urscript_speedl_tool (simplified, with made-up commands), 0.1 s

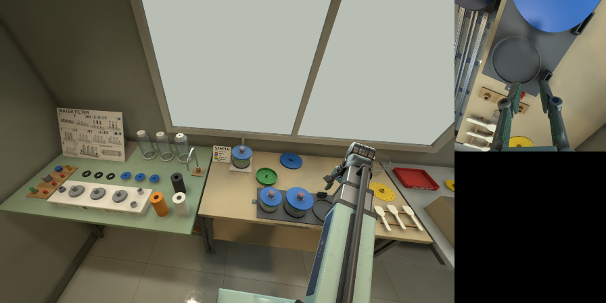R 473 676 478, -5 100 0, -39 -2 92, 30. Base. Camera 801, 0 67 74, 100 0 0

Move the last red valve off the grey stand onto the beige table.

speedl(in_tool([-0.161, -0.019, 0.059, -0.06, 0.02, 0.96]), a=5)
rq_move(175)
set_base([0.000, 0.000, 0.00])
